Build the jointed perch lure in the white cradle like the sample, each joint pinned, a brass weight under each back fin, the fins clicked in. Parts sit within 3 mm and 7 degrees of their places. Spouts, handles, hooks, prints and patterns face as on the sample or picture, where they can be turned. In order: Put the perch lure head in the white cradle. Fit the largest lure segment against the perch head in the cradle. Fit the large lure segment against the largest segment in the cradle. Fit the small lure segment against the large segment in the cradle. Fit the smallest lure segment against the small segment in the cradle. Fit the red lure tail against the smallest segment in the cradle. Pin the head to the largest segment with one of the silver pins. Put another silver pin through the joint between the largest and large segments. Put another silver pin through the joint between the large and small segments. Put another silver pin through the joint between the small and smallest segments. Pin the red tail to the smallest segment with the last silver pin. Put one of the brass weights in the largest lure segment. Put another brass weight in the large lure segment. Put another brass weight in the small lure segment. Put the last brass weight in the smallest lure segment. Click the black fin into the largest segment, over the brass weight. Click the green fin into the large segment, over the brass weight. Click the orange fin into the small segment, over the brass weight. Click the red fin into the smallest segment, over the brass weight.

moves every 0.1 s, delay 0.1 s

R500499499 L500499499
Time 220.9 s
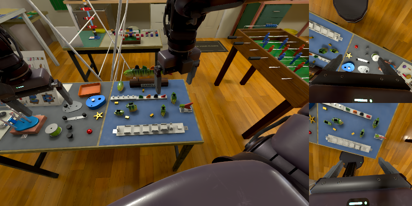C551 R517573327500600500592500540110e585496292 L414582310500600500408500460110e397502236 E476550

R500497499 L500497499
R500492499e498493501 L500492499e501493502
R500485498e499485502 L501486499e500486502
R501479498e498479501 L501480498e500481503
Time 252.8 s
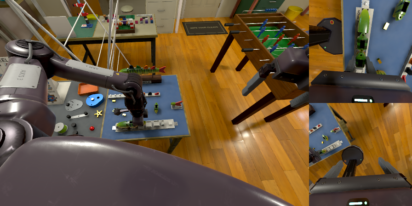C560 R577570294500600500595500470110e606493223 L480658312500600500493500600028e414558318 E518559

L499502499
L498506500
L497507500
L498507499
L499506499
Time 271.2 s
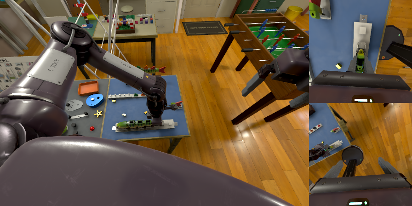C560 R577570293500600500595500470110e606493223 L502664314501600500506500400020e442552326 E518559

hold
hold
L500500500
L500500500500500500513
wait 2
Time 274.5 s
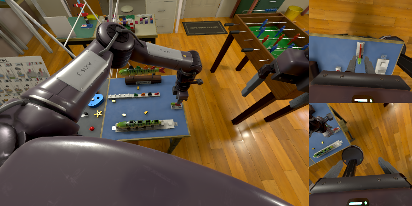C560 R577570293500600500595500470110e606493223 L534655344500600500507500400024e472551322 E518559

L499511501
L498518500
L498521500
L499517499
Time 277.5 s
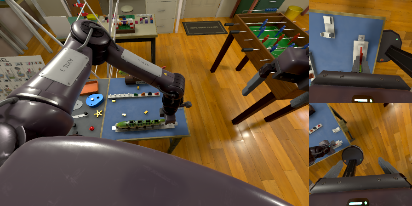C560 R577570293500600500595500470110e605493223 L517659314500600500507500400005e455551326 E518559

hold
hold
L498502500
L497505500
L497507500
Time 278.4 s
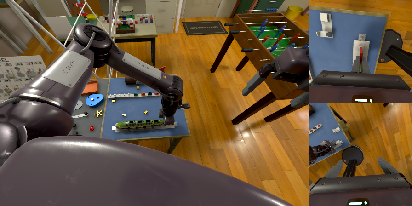C560 R577570293500600500595500470110e605493223 L516663315499600500507500400005e455553326 E518559

hold
hold
L499499499500501500517
hold
hold
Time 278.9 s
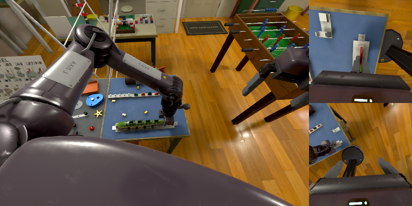C560 R577570293500600500595500470110e605493223 L516663315499600500507500400005e455554326 E518559

hold
hold
hold
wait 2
L499492500
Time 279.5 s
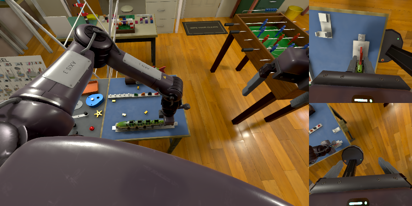C560 R577570293500600500595500470110e605493223 L516663315499600500506500400022e455554326 E518559

L499483500
L499474499
L496470500
L483469508
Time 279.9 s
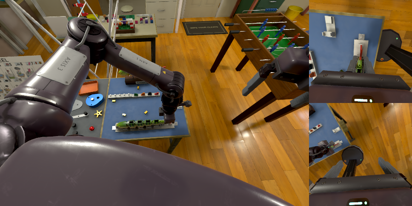C560 R577570293500600500595500470110e605493223 L516655315500600500506500400022e454550326 E518559

L467474516e464477500
L457483521
L452491523
L450497524
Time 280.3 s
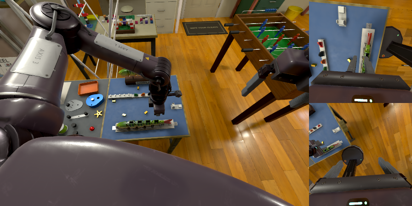C560 R577570294500600500595500470110e606493223 L501646322500600500506500400022e440542326 E518559

L451499525
L451501525500499501500
L451503524
L452503524501500501500e465507484
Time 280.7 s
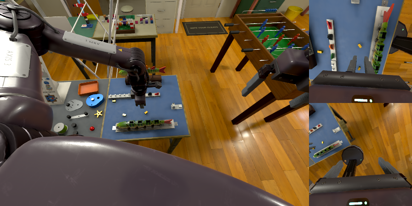C560 R577570293500600500595500470110e606493223 L480646333499600499507499400022e420540321 E518559

L451504524
L451505524
L452505525e477508485
L452507524500500501500e480511486
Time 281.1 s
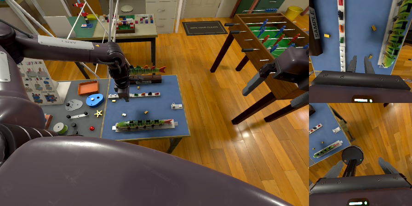C560 R577570293500600500595500470110e606493223 L459648345499600500507500400022e405542313 E518559

L452509523e487506490
L453511524e491504493
L456513523
L461518519
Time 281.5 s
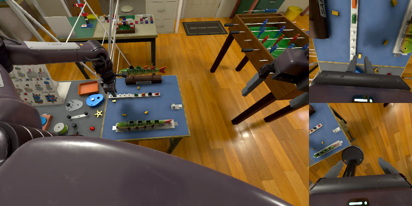C560 R577570294500600500595500470110e606493223 L438653356498600500507500400022e398545307 E518559

L469520515
L482517509e504512504
L493513503e504510503
L499507500e504505504
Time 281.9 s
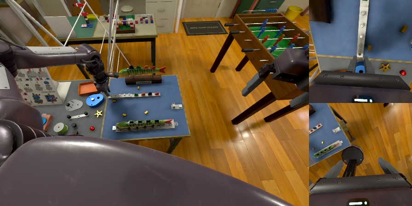C560 R577570293500600500595500470110e606493223 L426661361498600499507499400022e398549307 E518559

Le503502504
L501499499
hold
hold
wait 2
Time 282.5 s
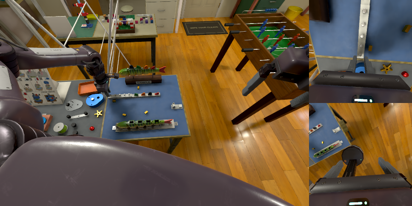C560 R577570293500600500595500470110e606493223 L426662362498600500507500400022e398550308 E518559

L502499498
hold
hold
hold
L501503499
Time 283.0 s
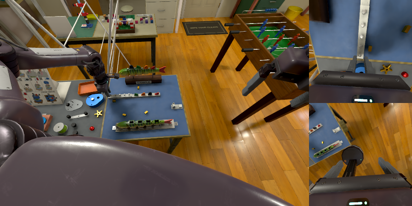C560 R577570293500600500595500470110e606493223 L426662362498600500507500400022e398550308 E518559

L502506499
L501507499
L501506499
L500503499
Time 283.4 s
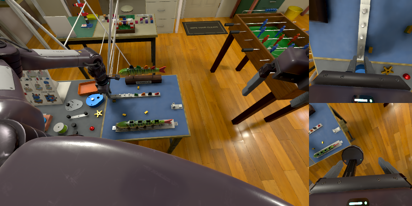C560 R577570293500600500595500470110e606493223 L427665362498600500507500400022e399551308 E518559

hold
hold
L501499499500500501484
L501499499
hold
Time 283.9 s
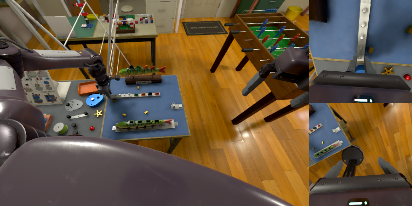C560 R577570293500600500595500470110e606493223 L427666362498600500507500400022e400552309 E518559

hold
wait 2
L500499499500500500497
hold
hold
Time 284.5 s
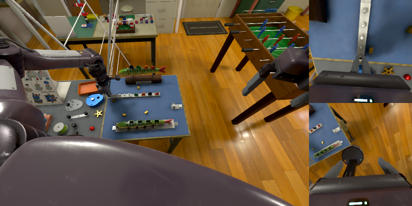C560 R577570293500600500595500470110e606493223 L427666362497600499507500400008e400552309 E518559

L501491498
L501481498
L502468496
L506462490
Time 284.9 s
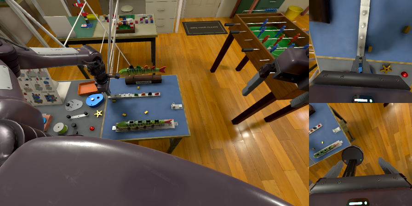C560 R577570293500600500595500470110e606493222 L427660361497600499507500400008e399550308 E518559

L516469476
L526480461500500499500
L530489455
L531493453
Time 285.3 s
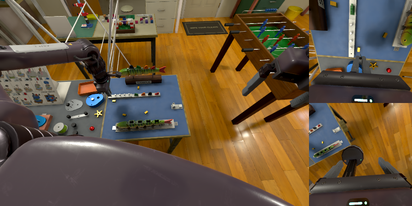C560 R577570293500600500595500470110e606493223 L435649350498600500507500400008e392546302 E518559

L531496453
L531498454
L531499453500500499500
L531499454e508500509
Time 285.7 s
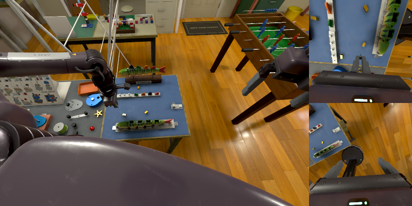C560 R577570294500600500595500470110e606493223 L449647329498600500507500400008e390547299 E518559

L528500458e511500514
L524501464e514502514
L517503474499500499500e511503510
L510504485e508502507
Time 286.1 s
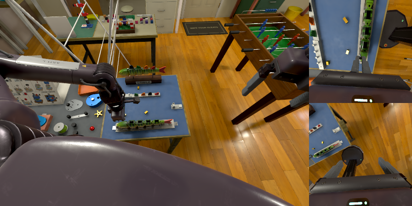C560 R577570294500600500595500470110e606493223 L460648313499600500507500400008e394548304 E518559

L504503493e505501504
L501502498e503500502
hold
hold
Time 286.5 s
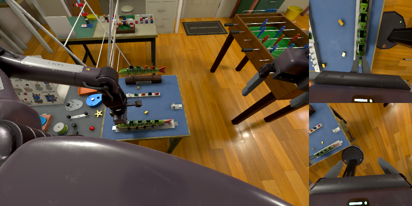C560 R577570294500600500595500470110e606493223 L462650310500600500507500400008e396549306 E518559

hold
hold
hold
L499500499
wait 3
L500500500
L501502500
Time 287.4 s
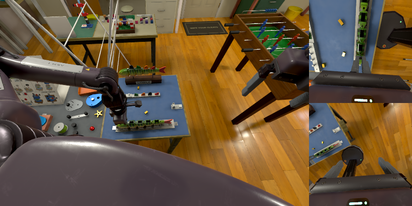C560 R577570294500600500595500470110e606493223 L462650310500600500507500400008e395549305 E518559

L501503499500500499500
L501503499
L500505499
L500507499
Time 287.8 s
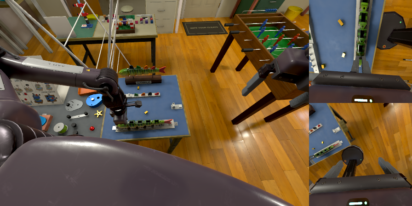C560 R577570294500600500595500470110e606493223 L462651310501600499507499400008e395549305 E518559

L500508499
L500508499
L500507499
L500506499
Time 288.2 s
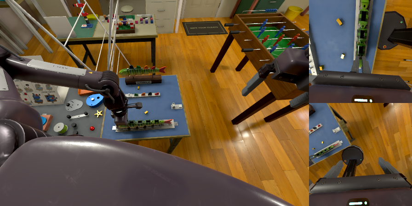C560 R577570294500600500595500470110e606493223 L462655310501600500507499400008e396551306 E518559

hold
hold
hold
L500499499501500500510
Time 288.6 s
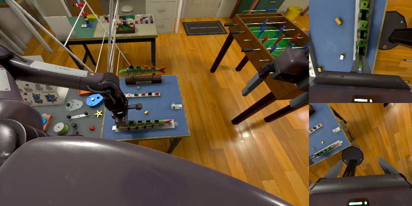C560 R577570294500600500595500470110e606493223 L462657310501600499507499400008e397551307 E518559

hold
hold
hold
hold
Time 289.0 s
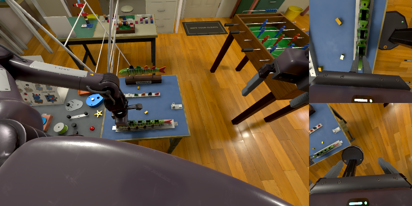C560 R577570294500600500595500470110e606493223 L462656310501600500507500400017e397551307 E518559

hold
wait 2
L500492499
L498485503
L490489519500500501500
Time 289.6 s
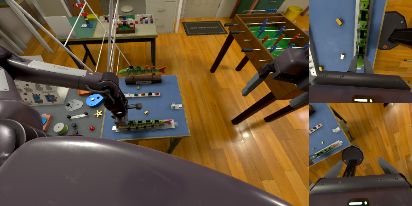C560 R577570294500600500595500470110e606493223 L462655310501600500507500400018e396551306 E518559

L482497535500500501505
L477503545500500501500
L476506548
L476507548500500501500
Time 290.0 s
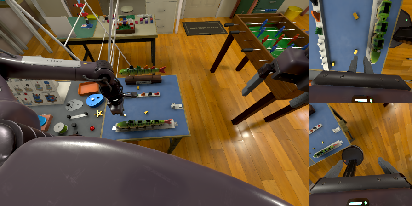C560 R577570294500600500595500470110e606493223 L454654327499600500507500400018e394549304 E518559

L477507547500500502500e510497511
L477508546
L477508546
L480509541501500501500
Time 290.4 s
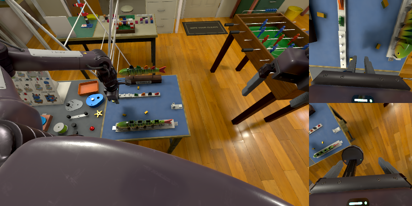C560 R577570294500600500595500470110e606493223 L443657348498600499507499400023e397549306 E518559

L483509535
L488508523500500501500
L494506512
L498503504
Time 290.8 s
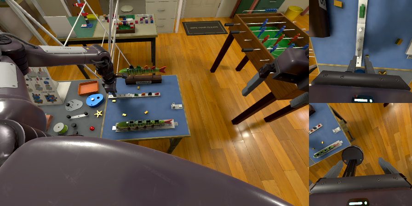C560 R577570293500600500595500470110e606493222 L437661362497600499507499400023e403550311 E518559

L499501500
hold
hold
hold
L501503499
